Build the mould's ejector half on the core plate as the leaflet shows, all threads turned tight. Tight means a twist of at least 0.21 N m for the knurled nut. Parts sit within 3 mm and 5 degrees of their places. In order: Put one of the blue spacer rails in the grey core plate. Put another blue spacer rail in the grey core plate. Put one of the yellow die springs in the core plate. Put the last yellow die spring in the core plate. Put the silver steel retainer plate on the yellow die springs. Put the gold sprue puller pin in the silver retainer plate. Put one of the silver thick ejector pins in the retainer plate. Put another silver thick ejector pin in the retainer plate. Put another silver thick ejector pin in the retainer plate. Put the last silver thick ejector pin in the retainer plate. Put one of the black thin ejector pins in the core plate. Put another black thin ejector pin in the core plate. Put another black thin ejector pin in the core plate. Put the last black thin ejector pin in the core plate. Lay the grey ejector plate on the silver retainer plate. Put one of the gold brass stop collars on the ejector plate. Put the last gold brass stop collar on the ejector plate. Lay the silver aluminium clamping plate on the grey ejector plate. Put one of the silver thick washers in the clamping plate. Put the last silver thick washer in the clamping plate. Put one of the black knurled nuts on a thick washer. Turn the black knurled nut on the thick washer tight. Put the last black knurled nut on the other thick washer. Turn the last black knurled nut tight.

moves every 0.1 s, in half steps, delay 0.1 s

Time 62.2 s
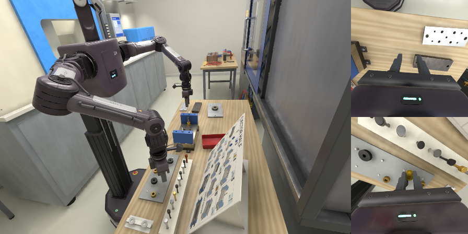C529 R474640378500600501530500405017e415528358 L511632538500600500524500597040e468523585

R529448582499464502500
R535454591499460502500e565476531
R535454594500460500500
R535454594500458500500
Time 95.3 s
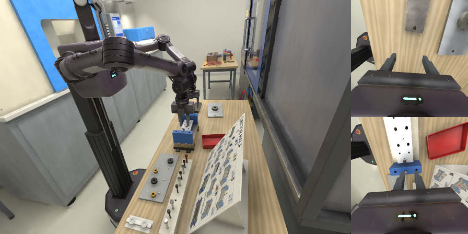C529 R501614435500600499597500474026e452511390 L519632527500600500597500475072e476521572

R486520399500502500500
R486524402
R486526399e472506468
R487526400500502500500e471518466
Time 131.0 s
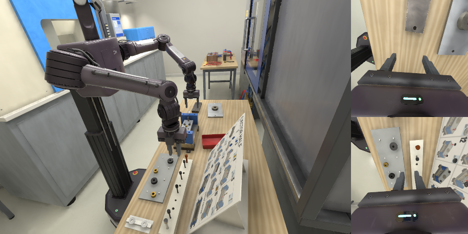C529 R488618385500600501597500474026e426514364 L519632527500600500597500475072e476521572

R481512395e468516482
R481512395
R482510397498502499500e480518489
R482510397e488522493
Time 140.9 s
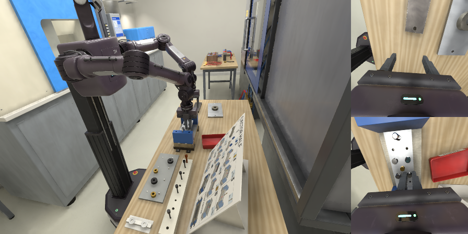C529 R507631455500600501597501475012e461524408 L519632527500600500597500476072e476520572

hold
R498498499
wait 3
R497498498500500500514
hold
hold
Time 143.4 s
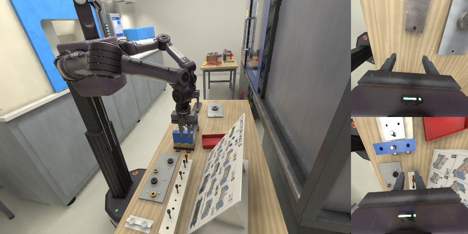C529 R501618415500600501596501474026e446513381 L519632527500600500597500475072e476520572

R484532408
R484536421
R489538437e487532484
R493540461e497538495
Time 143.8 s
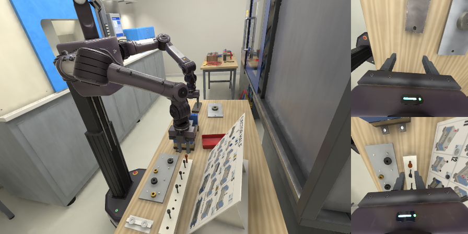C529 R498626397500600500596500473026e439516373 L519632527500600500597500475072e476520572

R497538485
R498528499
R496518502
R496508502
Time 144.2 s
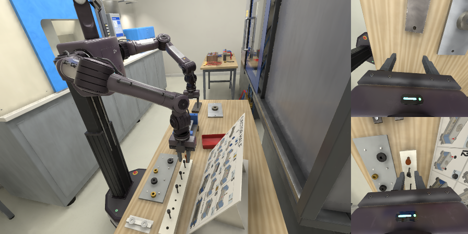C529 R498633393500600500596500473026e438522372 L519632527500600500597500475072e476520572

hold
hold
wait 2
R499498502
R500498503
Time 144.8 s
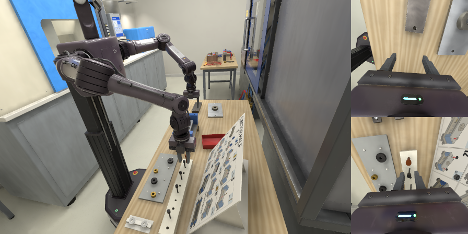C529 R497634393500600500596500473026e438523372 L519632527500600500597500475072e476520572

hold
hold
R497498500500500500474
hold
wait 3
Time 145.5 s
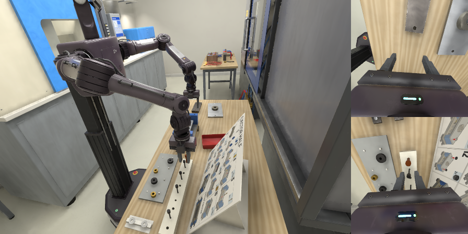C529 R498634393500600500596500473026e439523372 L519632527500600500597500475072e476520572

hold
hold
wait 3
R497484500 Le500512500
R497464500
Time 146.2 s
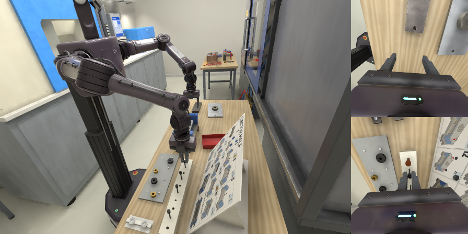C529 R498634393500600500596500473010e439523372 L519632527500600500597500475072e476520572

R496438502
R499418507
R497418523
R499426543499500502500e510466513
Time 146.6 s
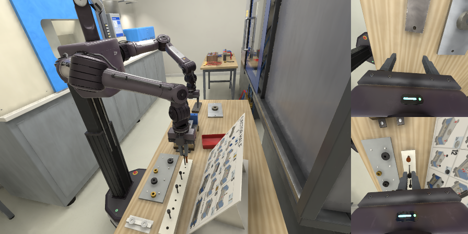C529 R498622394501600500596499473010e435518370 L519632527500600500597500475072e476521573

R503438567e526466528
R506452586
R504460595499500502500
R503460597499498502500
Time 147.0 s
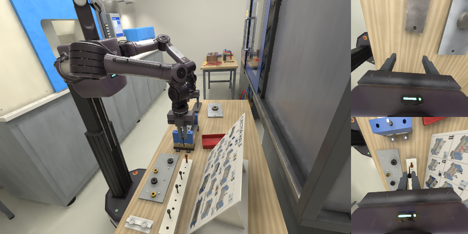C529 R499608407500600500596500473010e439511374 L519632527500600500597500475072e476521572

R504460595e540474555
R504462595e540464565
R503474597498500499500e542478569
R504486598498498499500e541486574
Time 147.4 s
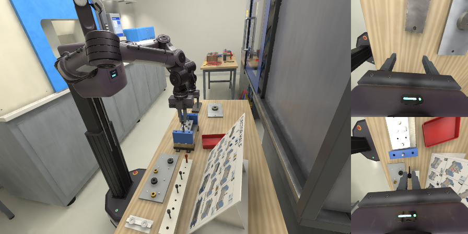C529 R500599429499600499596500474010e447505385 L519632527500600500597500475072e476521572

R506502599e541490581
R506514599e540502585
R503522599500500500500
R503522597500498500500
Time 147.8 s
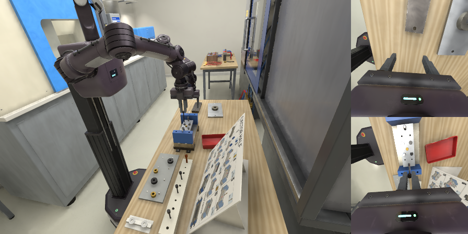C529 R502600451499600497597500474010e455503402 L519632527500600500597500475072e476521572

R503524587
R503528574
R501530547
R498530522
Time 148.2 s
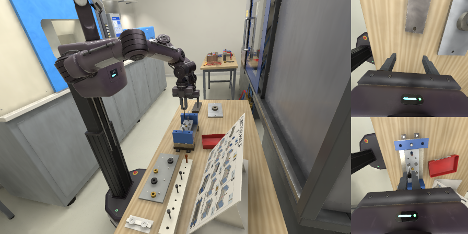C529 R503606471499600497597500475010e461509418 L519632527500600500597500475072e476521572

R498524506500500500500
R497516500
R497508498
hold
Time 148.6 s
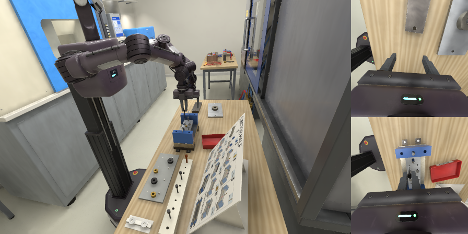C529 R504611475499600497597500475010e462513422 L519632527500600500597500475072e476521572

R497498498
hold
hold
hold
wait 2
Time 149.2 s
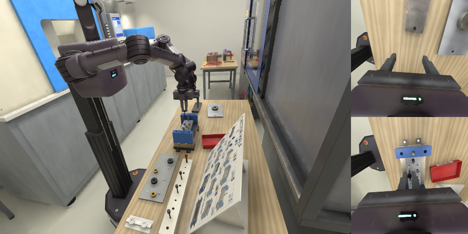C529 R504612475499600497597500475010e462513422 L519632527500600500597500475072e476521572

R495498496
hold
R495500496
hold
hold
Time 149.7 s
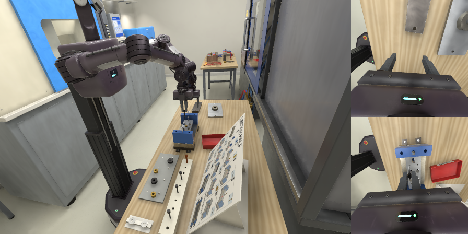C529 R503612474499600497597500475010e462513422 L519632527500600500597500475072e476521572

R497498498
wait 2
R497506498
R497512498500500497500
R497512498
R498508499
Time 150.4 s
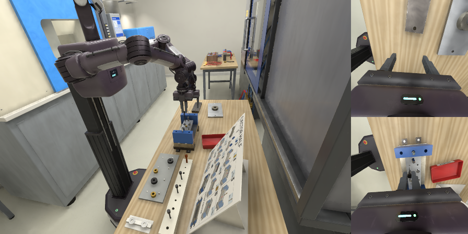C529 R503613474500600497597500475010e462514422 L519632527500600500597500475072e476521572

R498506499
R496506499
R496506499
R497506498
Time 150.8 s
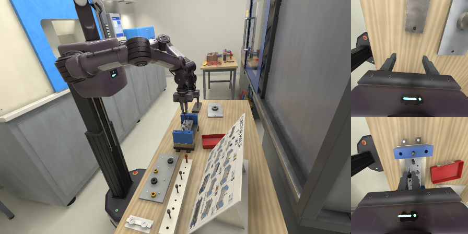C529 R503615474500600497597499475010e462515422 L519632527500600500597500475072e476521572

hold
hold
hold
R497508498
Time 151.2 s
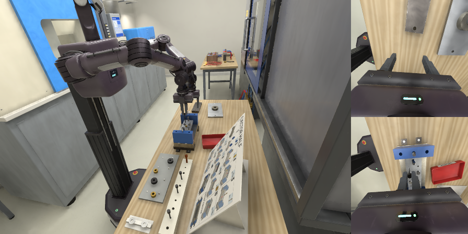C529 R503616474500600497597499475010e463515422 L519632527500600500597500475072e476521572

R497522498e502508514
R498538499e503522515
R498546499e503530515
R496548499e503530515
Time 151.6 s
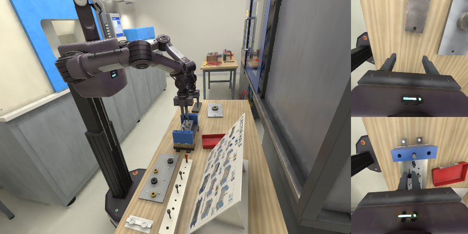C529 R503623474500600497597499475010e463518423 L519632527500600500597500475072e476521572

R496540499e503528512
R497526498e501524508
R497514498e502514507
Re501508506
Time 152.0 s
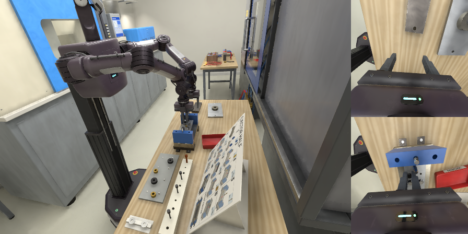C529 R503631474500600497597499475010e463523425 L519633527500600500597500475072e476521572

hold
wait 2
R498498499
hold
hold
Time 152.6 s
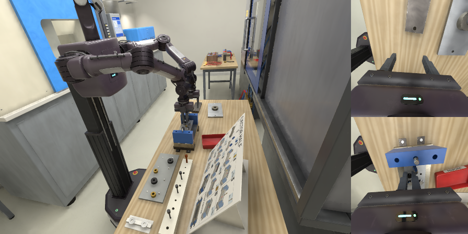C529 R503631474500600497597499475010e463524425 L519633527500600500597500475072e476521572

hold
R497498498500500500516
hold
hold
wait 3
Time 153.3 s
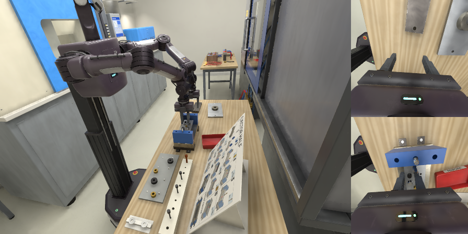C529 R503631474500600496597499475026e463524425 L519632527500600500597500475072e476521572

hold
R496488499
R496472499
R497450495
R496430486
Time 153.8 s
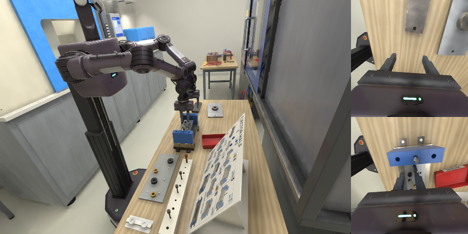C529 R503628474500600496597499475026e463522425 L519632527500600500597500475072e476521572

R493434464
R490454439
R490474416e484474431
R487488400502500501500e479480424
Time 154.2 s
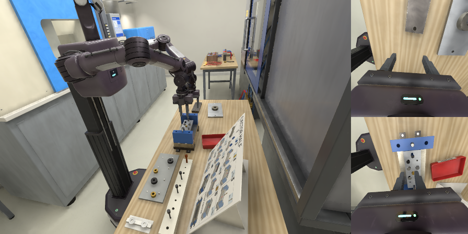C529 R502615467500600496597499475026e461514415 L519632527500600500597500475072e476521572

R487494395502502501500e474486423
R487494395e469488424
R485498396e466492430
R487502398501500498500e464496436
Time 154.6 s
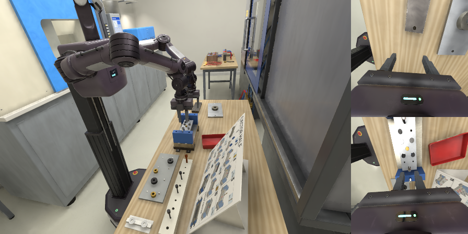C529 R500613444500600497597500474026e455509397 L519632527500600500597500475072e476521572

R487508398e463500440
R485514396502502501500e464506446
R487520398
R487522398e461524449
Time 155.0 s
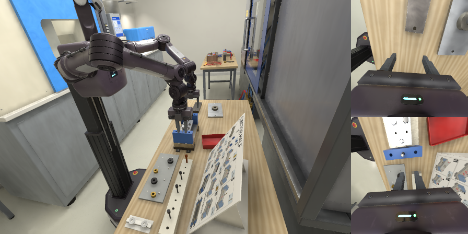C529 R498615421500600499597500474026e446509382 L519632527500600500597500476072e476521572

R487522398e460530450
R487522398501502498500e459534455
R488522399e463530463
R487522400e471524475
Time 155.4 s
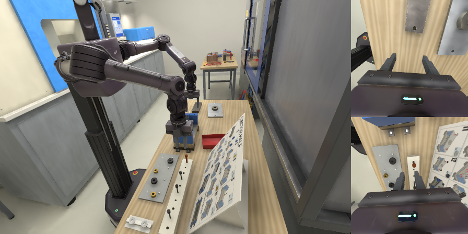C529 R495620398500600500596500473026e436514371 L519632527500600500597500475072e476521572

R489526414500500500500e478526480
R489532433e487528487
R494536459
R497538482
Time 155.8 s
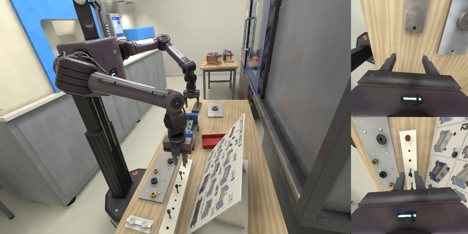C529 R493626381500600500596500473026e429520365 L519632527500600500597500476072e476520572

R498528496
R496518502
R499508502
hold
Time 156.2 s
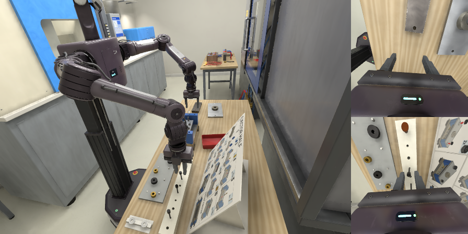C529 R493634376500600500596500473026e430523366 L519632527500600500597500475072e476521572

hold
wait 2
R498498503
R499498504
R499498504
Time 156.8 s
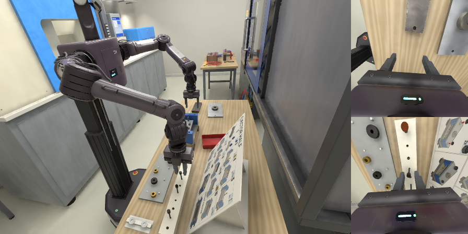C529 R493634376500600500596500473026e431524366 L519632527500600500597500475072e476521572

hold
hold
R497498500500500500474
hold
hold
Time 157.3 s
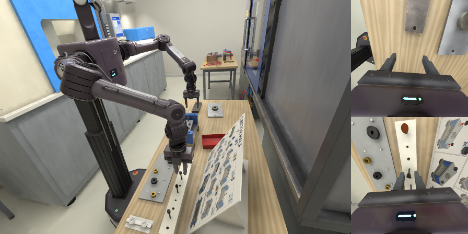C529 R493634377500600500596500473026e431524366 L519632527500600500597500475072e476521572

hold
hold
hold
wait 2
R497482500
